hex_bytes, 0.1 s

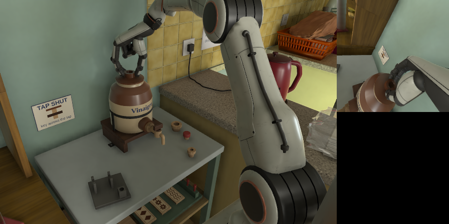R -136 391 946, -1 100 0, -99 -1 13, 33, tips 22 38 176, 34 93 178, 9 92 178, -14 61 79, -31 60 72. Base. Camera 699, 2 52 86, 100 -4 0

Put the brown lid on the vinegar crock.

802801805800800800C5A7EB6BD8568168948278068B0842800800800800800800800800800
